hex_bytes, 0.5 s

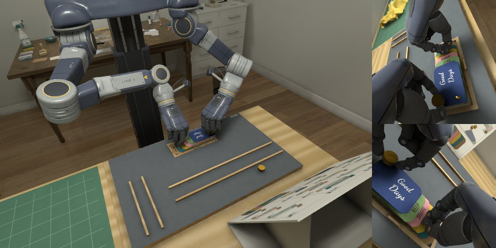R -59 526 577, -9 99 -5, 56 1 -83, 0, tips 15 41 124, 23 48 125, 6 49 125, -10 43 58, -22 40 53. L 59 506 609, -1 100 0, 74 1 67, 11, tips 17 -28 124, 15 -64 125, 7 -45 69, -10 -41 62, -22 -41 56. Base. Camera 571, -4 61 79, 100 6 0

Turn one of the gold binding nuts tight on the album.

800800800800800800FFF800800800800800800800800800800800800800800800800800800800800800FFF7D078B7EE82987F7E4800800800800800800800800800800800800
